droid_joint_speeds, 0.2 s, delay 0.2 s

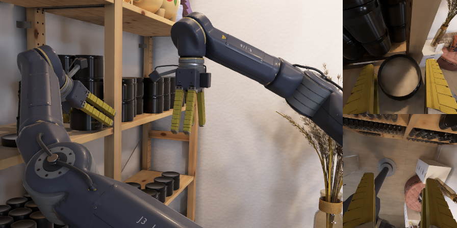R joints 121 8 -83 64 -124 147 -28, 585 0 1412, 0 0 -100, 53 -85 0, 110. L joints 103 22 -59 43 -103 94 -63, 833 148 1422, 41 -71 -57, -87 -50 0, 110. Camera -63 588 1559, 77 -63 -12, -63 -78 2

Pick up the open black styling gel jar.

[0.00, 0.00, 0.00, 0.00, 0.00, 0.00, 0.00, 0.00, 0.00, -0.01, 0.00, -0.02, 0.00, 0.00, -0.01, 0.36]
